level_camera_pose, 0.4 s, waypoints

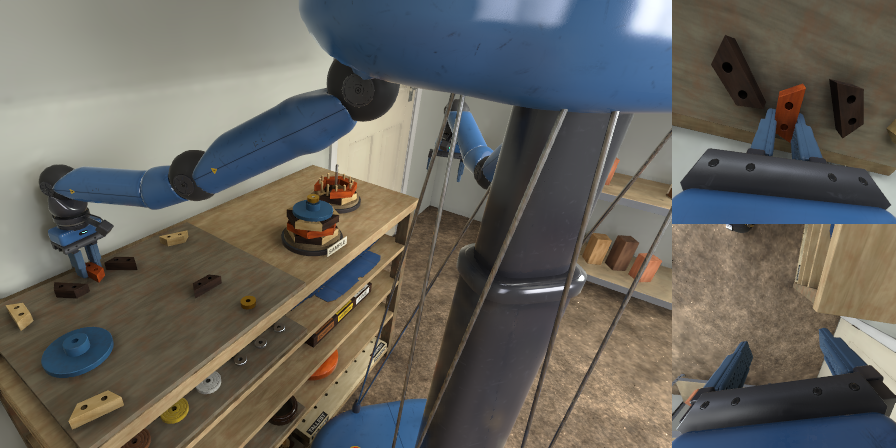R 405 513 1282, 0 100 0, -96 0 28, 94. L -561 587 763, 0 100 0, -48 0 -88, 25. Base. Camera 613, 3 49 87, 100 -5 0
R601628570500600500404500528094 L360647441500600500452500412025 B500500500

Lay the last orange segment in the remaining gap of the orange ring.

R601628571 L360642440500600500452500412001
